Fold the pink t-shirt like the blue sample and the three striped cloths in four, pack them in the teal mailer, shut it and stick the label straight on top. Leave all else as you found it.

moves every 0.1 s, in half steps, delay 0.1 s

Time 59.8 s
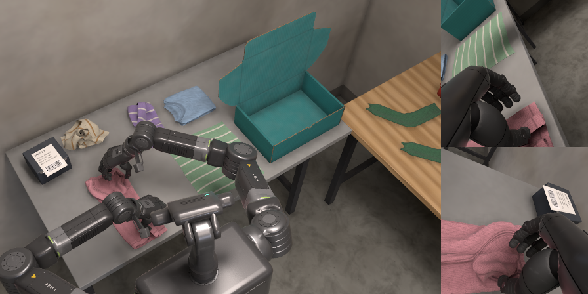C553 R426867494500600501400500492042t515518624i521575625m504576625r487576622l472578609e525830484 L457870450500600501426501433038t515479624i521427626m504427626r487426622l472424609e381818384

R535438495500504500500e533470515 L459444483500478500500
R546440493500504500500 L447446483500470500500
R555444492500506500500 L441450480500466500500
R562450491498506499500 L434456477500464500500e474470442
R564456492498506499500 L432460476500462500500e477470441
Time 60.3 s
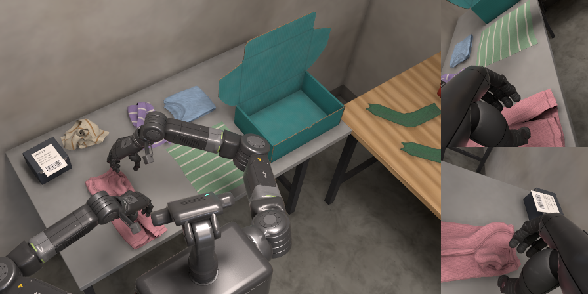C553 R438853492500600501400500496042t515518624i521575625m504576625r487576622l472578609e536824487 L443858446500600501446501416038t515479624i521427626m504427626r487426622l472424609e374811372

R559464492500506500500 L437468479497464501500
R550470494500506500500 L447476483497468501500
R536480495 L462484487500478500500
R525488497 L473490491500486500500
L487494495
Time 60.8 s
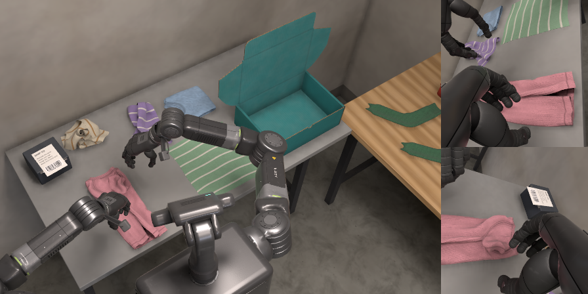C553 R447848491500600501400500500042t515518624i521575625m504576625r487576622l472578609e546822488 L433854443500600501464501407038t515479624i521427626m504427626r487426622l472424609e371808362

hold
R501498498
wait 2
R498500495500498500500t500495500i500505500m500505500r500505500l500505500 L497498497500498500500t500498500i500503500m500502500r500505500l500505500
R493504491501492498500 L493498495t501487498i500507499m500504499
R485514483501482498500 L484498491t500497500i500503500m500503500r500502500l500501500
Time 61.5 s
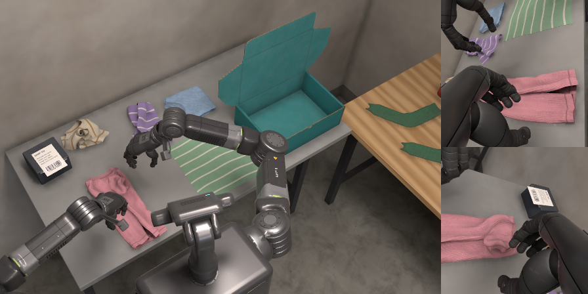C553 R447849490500600500400500497049t515515624i521579625m504579626r487580622l472582609e545822488 L432853443500600500466500406031t515476624i521430625m504429626r487430622l472428609e371807361

R477520478501474498500 L477498488500498500500t500493499i500505499m500503499r500502500l500501500
R469532470500468500500 L462500487502496501500t501481494i500511497m500507498r500501500l500501500
R465540464500462500500 L455498488502496501500t500496499i500503499m500502499
R466550462500460500500 L447498491500494500500t499507502i500496501m500499501
R467552465501462498500 L443498496500494500500
